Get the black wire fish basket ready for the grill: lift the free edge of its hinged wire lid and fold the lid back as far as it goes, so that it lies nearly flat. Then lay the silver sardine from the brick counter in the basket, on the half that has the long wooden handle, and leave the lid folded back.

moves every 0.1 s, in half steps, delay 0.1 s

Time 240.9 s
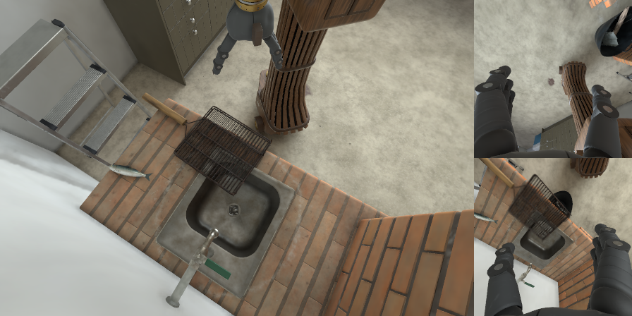C571 R507602345500600500597500525126t500425645i523574647m500574647r477574647e487544428 L716619401500600499403500475126t500576645i523426647m500426647r477426647e711534483

hold
R500494500 L500494500
R500482500e500482500 L500482500e500482500
R500466500e498466501 L500466500e500464500
R500452503e501456502 L500452503e498456501
R500448503e504454502 L500448503e497456503
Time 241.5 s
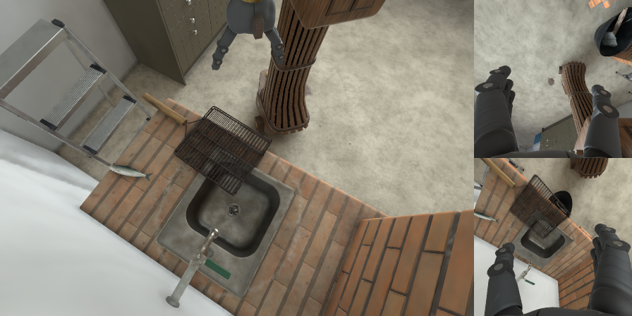C571 R507597345500600500597500525126t500425645i523574647m500574647r477574647e488540428 L716614401500600499403500475126t500576645i523426647m500426647r477426647e711530483

R498452501e503456500 L500452500e498456501
R500458500e500458500 L500458500e500458500
R500460500e500460500 L500460500e500460500
R500462500e500462500 L500464500e502462499
R500474500e493468498 L500474500e506466498
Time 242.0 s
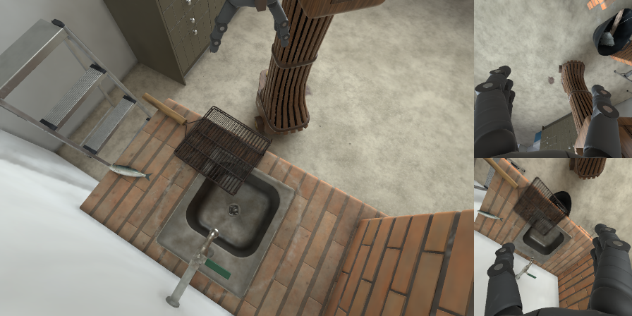C571 R507585345500600500597500525126t500425645i523574647m500574647r477574647e488529429 L716602401500600499403500475126t500576645i523426647m500426647r477426647e711518483

hold
hold
hold
R500496500
hold
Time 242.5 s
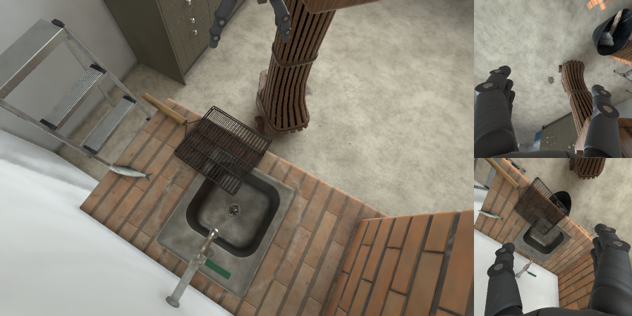C571 R507583345500600500597500525126t500425645i523574647m500574647r477574647e487525428 L716600401500600499403500475126t500576645i523426647m500426647r477426647e712514483

R501502502502502496500t500506500i500494500m500494500r500494500
R501514502507508486500t500512500i500488500m500488500r500488500
R502528499515516474500t500511500i500489500m500489500r500489500 L498498501
R503542495524526461500t500509499i500490499m500490499r500490499
R503554492530530450500t500507499i500489499m500489499r500489499
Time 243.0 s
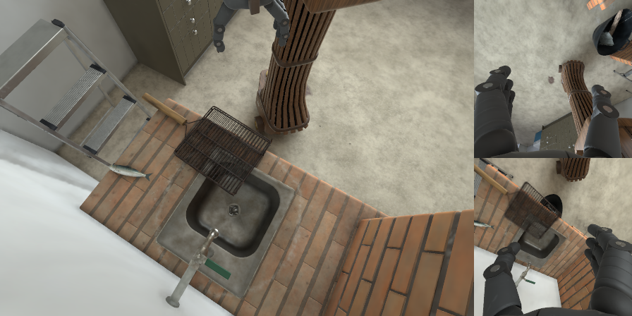C571 R509587345514599507598485516108t500436646i523562647m500562647r477562647e485528426 L716599402500600499403500475126t500576645i523426647m500426647r477426647e711514483

R503560492532532445500t500506500i500489500m500489500r500489500
R503560492532534445500t500506500i500488500m500488500r500488500
R503558495533534447500t500507500i500494500m500494500r500494500
R503556497533532447500t500508500i500495500m500495500r500495500
R503556497532532445500t500509499i500496500m500496500r500496500
